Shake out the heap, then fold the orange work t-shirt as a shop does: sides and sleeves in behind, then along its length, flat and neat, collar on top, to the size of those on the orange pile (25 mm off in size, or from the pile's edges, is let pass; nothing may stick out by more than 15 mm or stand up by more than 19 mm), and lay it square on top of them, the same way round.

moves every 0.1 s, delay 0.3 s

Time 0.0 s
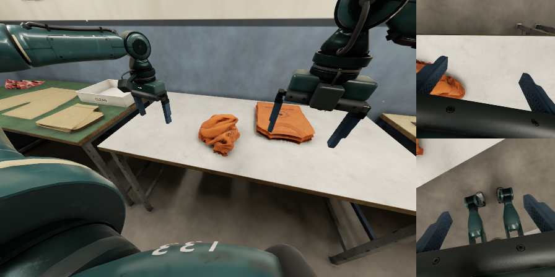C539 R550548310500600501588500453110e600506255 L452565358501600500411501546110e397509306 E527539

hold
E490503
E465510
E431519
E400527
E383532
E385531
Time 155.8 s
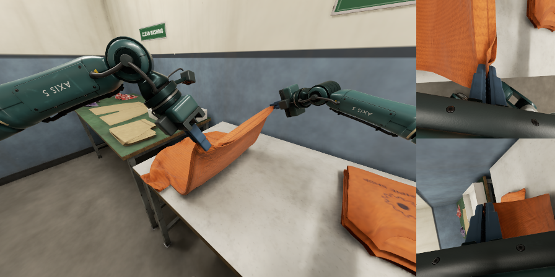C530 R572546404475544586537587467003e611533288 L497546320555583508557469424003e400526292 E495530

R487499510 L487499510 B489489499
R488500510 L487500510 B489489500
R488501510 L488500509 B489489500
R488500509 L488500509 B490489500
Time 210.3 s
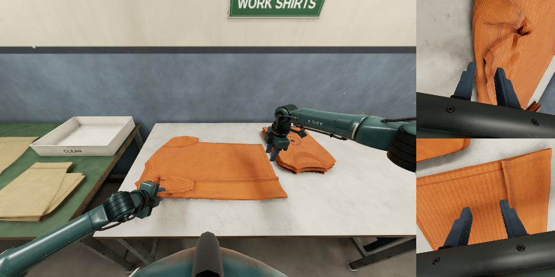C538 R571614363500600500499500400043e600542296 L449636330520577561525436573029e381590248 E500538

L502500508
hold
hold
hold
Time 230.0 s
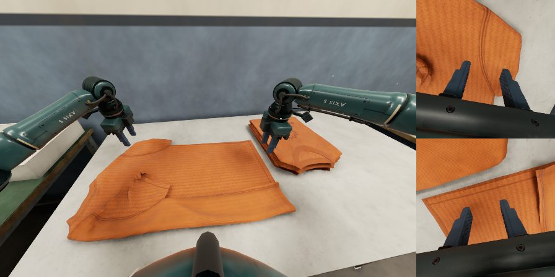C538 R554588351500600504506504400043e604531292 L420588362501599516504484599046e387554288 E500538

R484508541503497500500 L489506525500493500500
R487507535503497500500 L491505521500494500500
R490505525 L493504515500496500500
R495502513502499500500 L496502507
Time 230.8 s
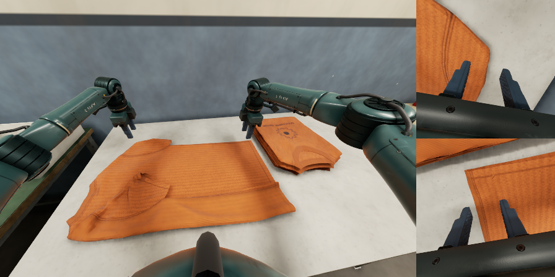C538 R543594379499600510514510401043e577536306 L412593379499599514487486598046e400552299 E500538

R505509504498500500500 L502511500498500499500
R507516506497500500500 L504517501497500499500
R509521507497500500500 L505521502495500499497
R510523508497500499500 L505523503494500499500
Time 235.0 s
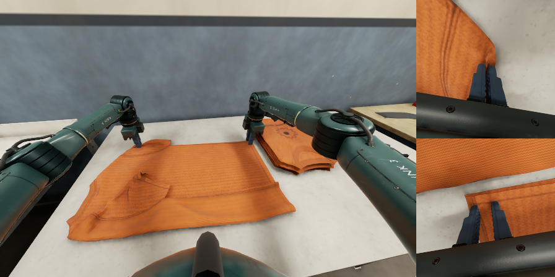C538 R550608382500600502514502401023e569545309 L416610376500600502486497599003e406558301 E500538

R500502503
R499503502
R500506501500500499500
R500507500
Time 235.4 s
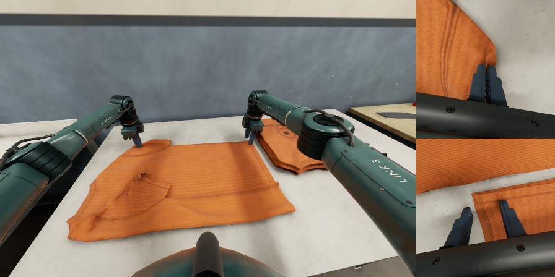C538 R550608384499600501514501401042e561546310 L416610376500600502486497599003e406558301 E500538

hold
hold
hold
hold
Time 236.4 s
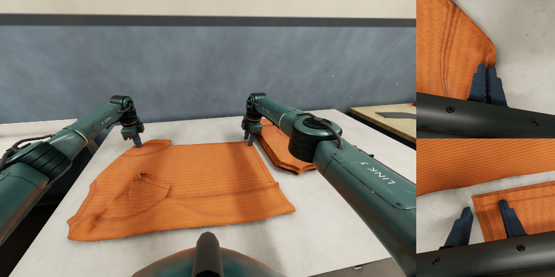C538 R550611384500600501514501401042e557548310 L416610376500600502486497599003e406558301 E500538

L500501500
hold
hold
hold
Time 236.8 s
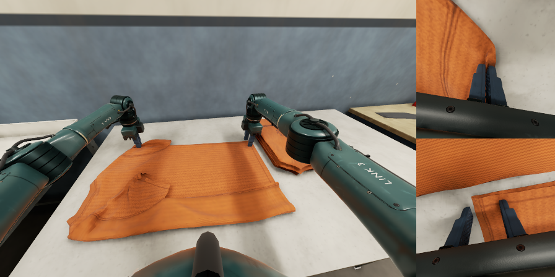C538 R550611385500600501514501401042e555549310 L416610377500600503486497599003e406558301 E500538

hold
R500504500500500500495
hold
R500504500500500500492
R500504499
R500504499500500501490
R500504499
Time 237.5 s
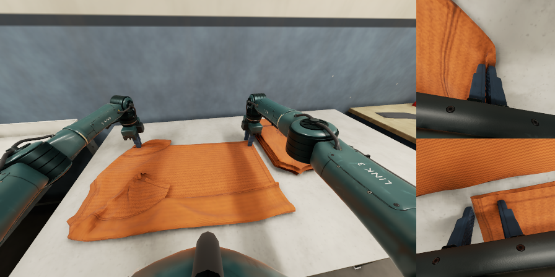C538 R550611384500600500514500401037e555549310 L416610376500600503486497599003e406558301 E500538

R500504499501500500496
hold
R500504499500500500493
R500504499
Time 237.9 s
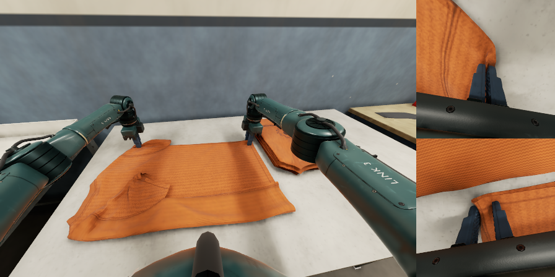C538 R550611384500600500513500401021e559548310 L416610376500600503486497599003e406558301 E500538

R500505499500499500494
R500504498500499500494
R501504498
hold
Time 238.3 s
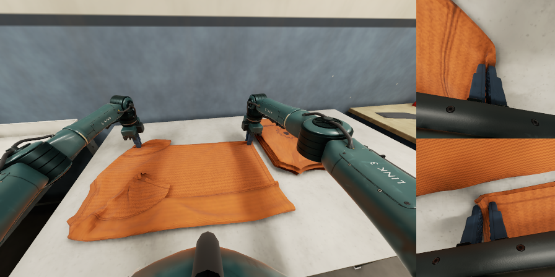C538 R550611383500600500513500401011e562548310 L416610376500600503486497599003e406558301 E500538

hold
hold
R500501498500501501500 L500496498
R501497496 L501490495
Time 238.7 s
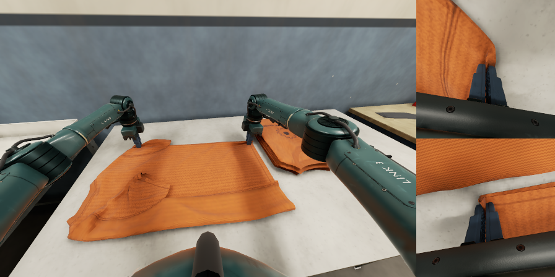C538 R550611383500600501514501401004e564547309 L416610376500600502486497599003e406558301 E500538

R501492495501500501500 L501483492501500500500
R501488493502500500500 L502478489502500500500
R501486492502500500500 L502476486502500500500
R502486491502500501500 L502477485502500500500
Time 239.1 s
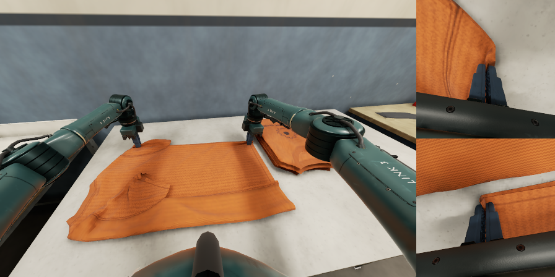C538 R550611382500600501513501401004e567547309 L416608375499600502486498599003e404557300 E500538

R502487491502500501500 L502478484502500500500
R502487491503500501500 L502479483502500500500
R501488490 L503480482502500500500
R502489489502501500500 L503481481502500500500
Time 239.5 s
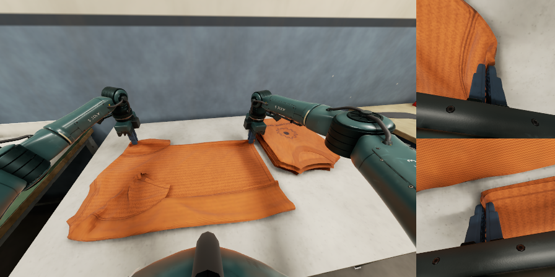C538 R551606379499600504514504401004e577542307 L417599370499600506486494599003e397556296 E500538

R502490488503501500500 L503484480503500500500
R502492488503500501500 L503486478503500500500
R502493487503500501500 L504488476503500500500
R502495486503500501500 L504490476503500500500
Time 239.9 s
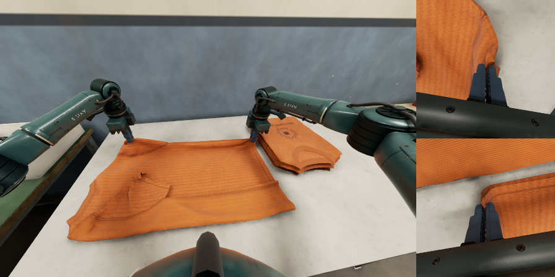C538 R551600375499600507513508401004e585539304 L418590363499600509486491599003e390555291 E500538

R502497486504500501500 L504495475503500500500
R502499486504500501500 L504500475503500500500
R503503486503500500500 L504506475503500500500
R502506486503500500500 L504510475503500501500
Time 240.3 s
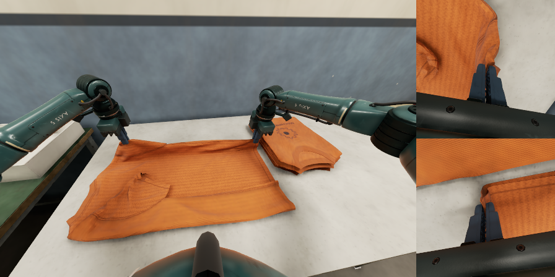C538 R552597369498599512513513402004e593537300 L419585353498599514486486598003e383554284 E500538

R502508486503500501500 L503513476503500501500
R502509487503500501500 L503514478503500500500
R503510488503500500500 L503516480
R502511489503500500500 L503519481502500500500
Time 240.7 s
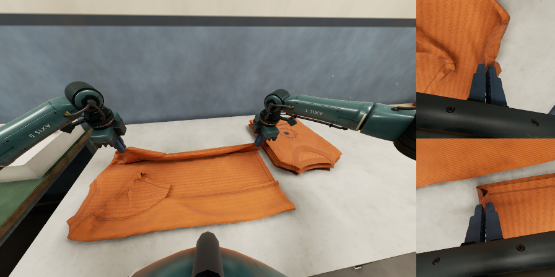C538 R553598364498598518513518402004e600536295 L421587343498598519486481597003e377555276 E500538

R502511490502500501500 L503521482503500500500
R501512491502500501500 L503521483503500500500
R501513491502500500500 L502522484502500500500
R501513492503500500500 L502522485
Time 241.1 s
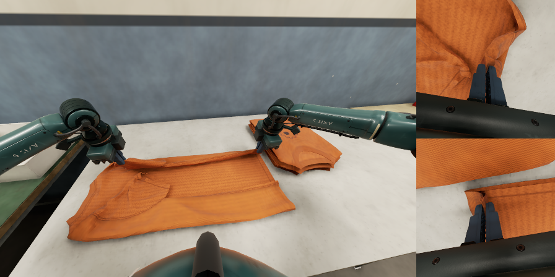C538 R554602359497597523513523403004e605538291 L422593334497597522486477596003e373557269 E500538

R501510494 L502518488501500500500
R501508495 L502513492
L501508496501500500500
R500502499
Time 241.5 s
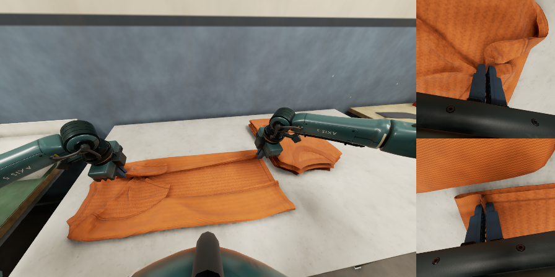C538 R554607355496597526512526404004e608540289 L423602327497597525486474596003e370557262 E500538

hold
hold
hold
R501499498501499500500 L500499498
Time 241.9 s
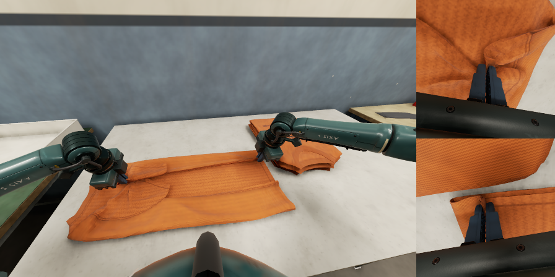C538 R555609354496596527512527404004e609541288 L423606325497596527486473595003e369558260 E500538

R501498496 L500499496
R502498495 L501499495501500501500
R502498495 L501500495
R502498495 L501500495
R501498495 L500499495
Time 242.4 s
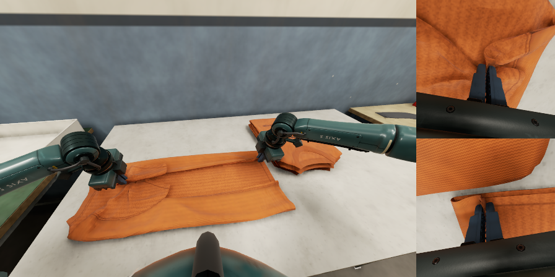C538 R555609353496596527513528405004e610541287 L423606324497596527486473595003e369558260 E500538

hold
L500500499
hold
hold
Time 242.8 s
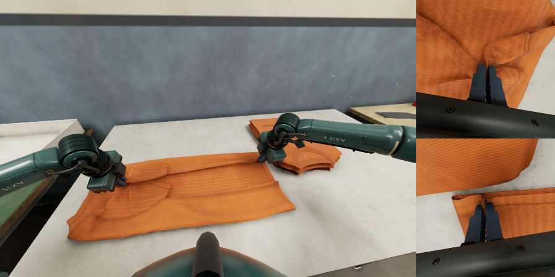C538 R555608351496596527513528405004e611540286 L424606322496596528487472595003e369557259 E500538

R500500499
R500500499500499500506 L500500500500501500510
L501500500500501500506
R501499499500500500513 L501499499500500500508
hold
R501499498500500500506 L500499498500500500510
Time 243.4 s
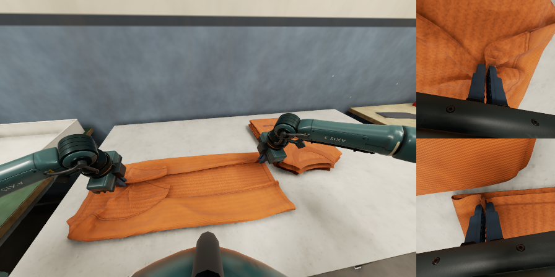C538 R555608350496596527514528405005e611540286 L424606322496596528487472595009e369557258 E500538

R500500497 L500499497
R500500496500500500506 L501499496499500500506
R501500494 L501500495
R501500494 L501500494500500500500
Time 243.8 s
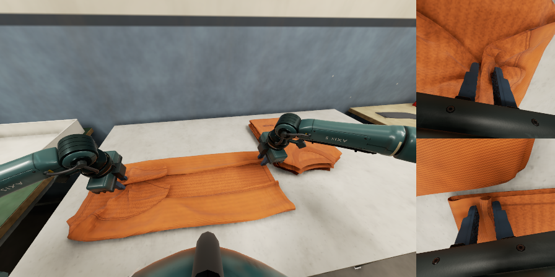C538 R556608350496596527514528405024e612540285 L424605322496596528487472595024e369557258 E500538

R501500496
hold
hold
R500499499500500500505 L500499499499500500504
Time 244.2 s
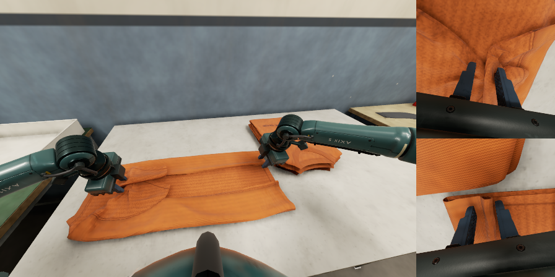C538 R556608348496596527514528405030e613540284 L424605319496596527487473595030e368556257 E500538

R500494495498500499500 L500493496497500500500
R500487492495500499509e498490501 L501485494495500499508e500500502
R500479490491500499500 L500479494492500499500e501494507
R499474490489500498500 L498476495490500499500
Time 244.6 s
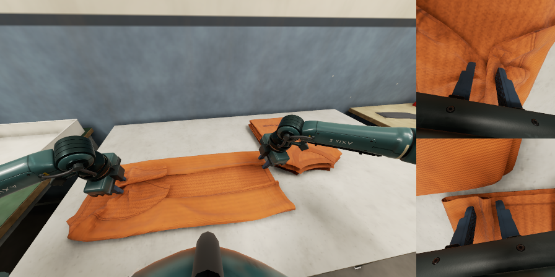C538 R556608347496596527514527405035e613540284 L424605319496596526487474596034e368556257 E500538

R497472492490500498500 L493474502490499499500
R494472494491500498500 L488477508491499499500
R491471496492501499500 L481479516492500499500
R489472497492500499500 L476483520492500499500
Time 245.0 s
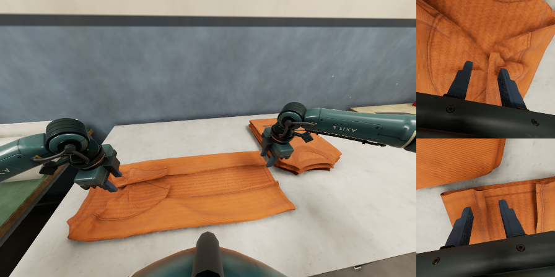C538 R556599343498599515514515402040e612536285 L424596317498599515487485598040e369554260 E500538

R489477498493500499500 L477488521494500499500
R491485499495500499500 L482493518496500499500
R495492500 L490496511498500500500
hold
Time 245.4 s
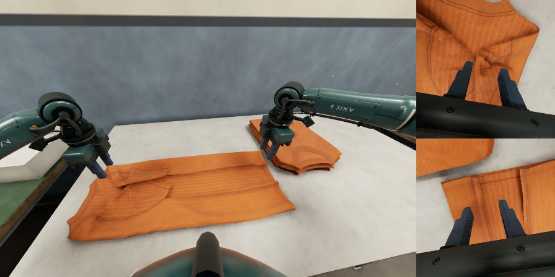C538 R552587341499600503514503401040e608531288 L416588323499600503486497599040e370553265 E500538

hold
L500500500500500500500
hold
hold
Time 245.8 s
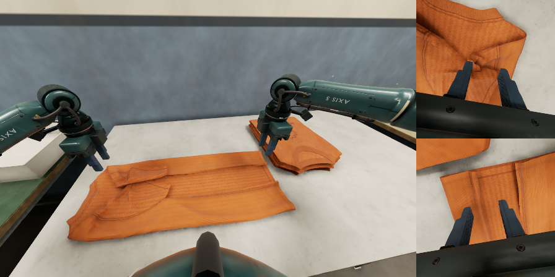C538 R550584341500600500514500401040e605529290 L412586327500600500486500599040e372553268 E500538

L503502503
L506505507
L510509512
L512511515
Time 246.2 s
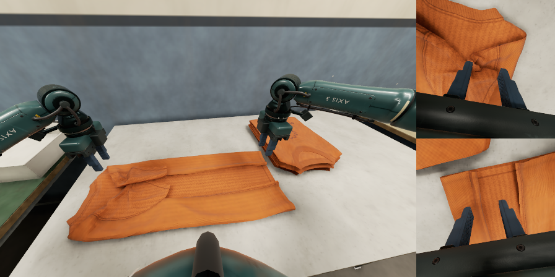C538 R550584341500600500514500401040e605529290 L412586327500600500486500599040e372553268 E500538

L514512516
L514512516501500500503
L514511516
L513512515
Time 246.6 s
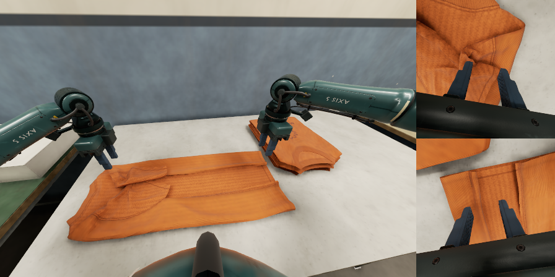C538 R550584341500600500514500401040e605529290 L416590332500600500486500599040e375555272 E500538

L511509512
L508507509
L504503505500500500500
hold
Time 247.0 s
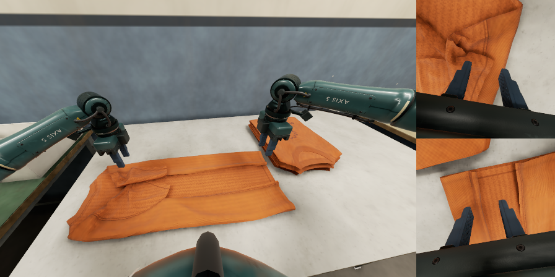C538 R550584341500600500514500401040e605529290 L422595338500600500486500599043e379558278 E500538

hold
L500500500
L500501500
L501506498501502500500
L502512497503504500497
L503515497504505501500
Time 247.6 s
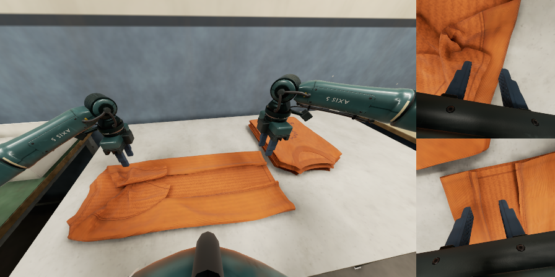C538 R550584341500600500514500401040e605529290 L424596340500600500486500599043e382559281 E500538

L502515497504504501500
L502515498503504500500
L501515499502503500500
L500515500
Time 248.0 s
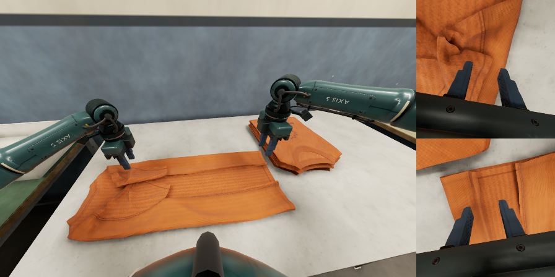C538 R550584341500600500514500401040e605529290 L424600339500600504491496600040e381561279 E500538

L500514500
L500509500
L500504500
hold
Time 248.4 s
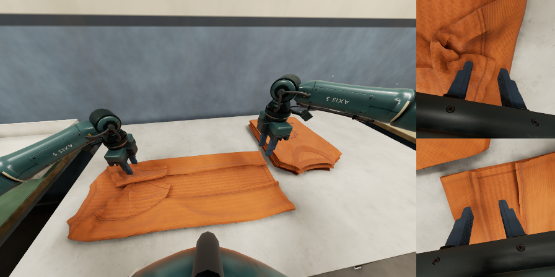C538 R550584341500600500514500401040e605529290 L425606339499600507495493600040e380563277 E500538

hold
L499500502500500499490
L499500503500501499490
L500500504501501500490
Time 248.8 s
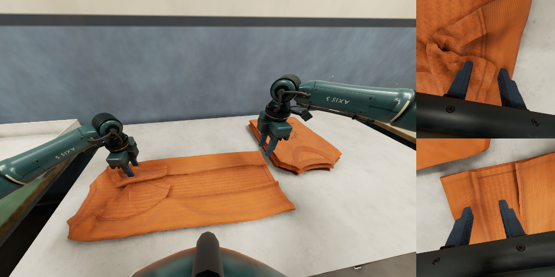C538 R550584341500600500514500401040e605529290 L425609339499600507495493600040e380563276 E500538

L501500504501500500490
L500500504500500500490
L500500503500500500492
L500501502
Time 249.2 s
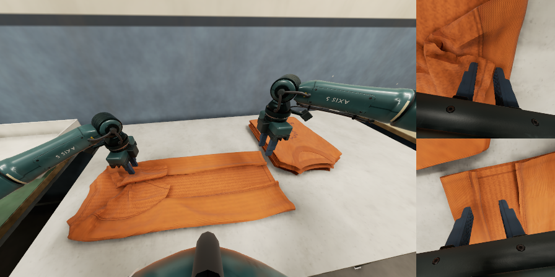C538 R550584341500600500514500401040e605529290 L425609340500600508496492600021e380563276 E500538

hold
hold
hold
hold
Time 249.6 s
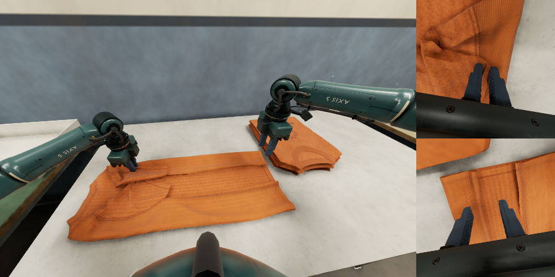C538 R550584341500600500514500401040e605529290 L425609341500600508495492600012e380564277 E500538

L500500500500500500503
L500500500500500500494
L501499501499500500494
L501499501499500500493
L501500501500499500495
hold
L500500500500500500500
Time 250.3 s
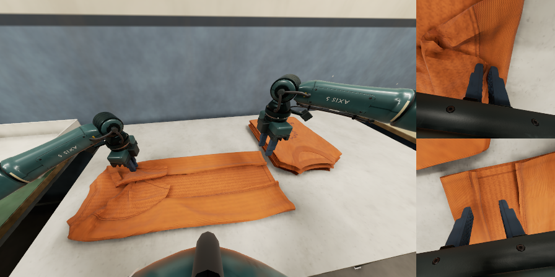C538 R550584341500600500514500401040e605529290 L425609341500600507495493600005e381564278 E500538

hold
hold
hold
hold
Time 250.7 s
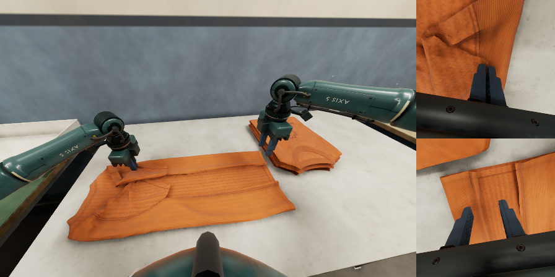C538 R550584341500600500514500401040e605529290 L425609342500600507495493600002e381564278 E500538

L500495499
L500489497500499500500
L501482494
L502478491500499500500
L503477488500498500500
L503478486500496500500
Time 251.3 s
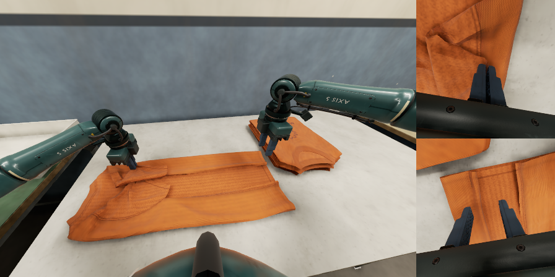C538 R550584341500600500514500401040e605529290 L425606341500600507494493600002e381563278 E500538

L504479483500496500500
L505481481500496500500
L506487479499496500500
L505492478500496500500
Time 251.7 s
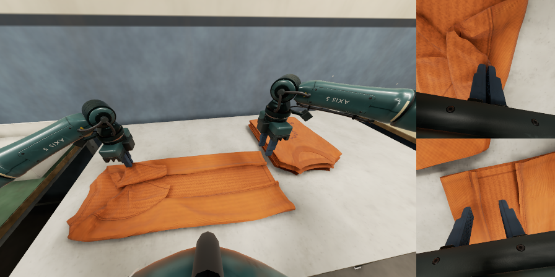C538 R550584341500600500514500401040e605529290 L426597335499600507490493599002e379560277 E500538

L506496476500496500500
L507498475501496500500
L507500475500496500500
L507502476501497500500
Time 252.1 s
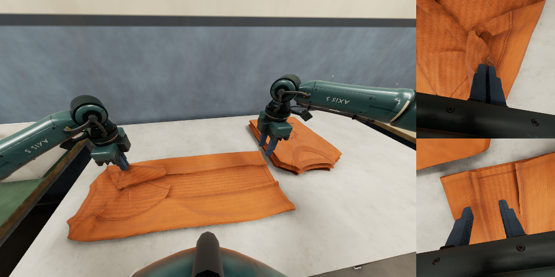C538 R550584341500600500514500401040e605529290 L428591327499600508485492599002e377558274 E500538

L507508478501497500500
L506513479501497500500
L506517481500497500500
L506519481500497500500
